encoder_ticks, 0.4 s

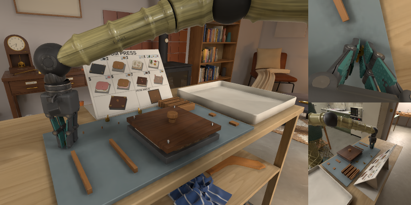R joints 98 14 58 57 114 70 -75, 965 -78 853, 0 0 -100, 93 37 0, 12. Torso joints 641. Base. Camera 539 235 1140, 39 -86 -34, -91 -42 1
3162,2211,2703,2702,3343,2840,1191,12,641,0,0,2048

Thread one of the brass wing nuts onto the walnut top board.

3186,2217,2711,2714,3349,2860,1195,0,641,0,0,2048
